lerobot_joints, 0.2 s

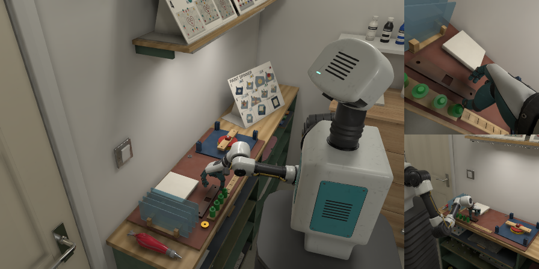R joints -15 28 120 14 -67 24, 378 -342 51, 0 0 -100, 99 -15 0, 52, tips 15 13 124, 24 80 126, 6 80 125, -10 41 66, -21 39 59. Torso joints 443. Base. Camera 118 659 970, 25 -81 -54, -96 -29 -1
{"j1.pos": -14.8, "j2.pos": 28.4, "j3.pos": 119.8, "j4.pos": 13.5, "j5.pos": -67.2, "j6.pos": 23.8, "grip.pos": 54, "thumb_x.pos": 14.9, "thumb_y.pos": 13.5, "thumb_z.pos": 124.4, "index_x.pos": 23.8, "index_y.pos": 80.3, "index_z.pos": 125.6, "middle_x.pos": 6.0, "middle_y.pos": 80.4, "middle_z.pos": 125.2, "ring_x.pos": -10.1, "ring_y.pos": 40.7, "ring_z.pos": 65.6, "little_x.pos": -21.2, "little_y.pos": 38.9, "little_z.pos": 59.4, "t1.pos": 443.0, "forward.pos": 0.0, "left.pos": 0.0, "turn_left.pos": 0.0}

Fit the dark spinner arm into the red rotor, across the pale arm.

{"j1.pos": -14.9, "j2.pos": 26.8, "j3.pos": 117.5, "j4.pos": 12.8, "j5.pos": -64.9, "j6.pos": 22.0, "grip.pos": 54, "thumb_x.pos": 15.1, "thumb_y.pos": 12.8, "thumb_z.pos": 124.4, "index_x.pos": 23.8, "index_y.pos": 80.5, "index_z.pos": 125.6, "middle_x.pos": 5.9, "middle_y.pos": 80.5, "middle_z.pos": 125.2, "ring_x.pos": -10.2, "ring_y.pos": 40.4, "ring_z.pos": 65.3, "little_x.pos": -20.9, "little_y.pos": 39.0, "little_z.pos": 59.2, "t1.pos": 443.0, "forward.pos": 0.1, "left.pos": 0.1, "turn_left.pos": 0.0}
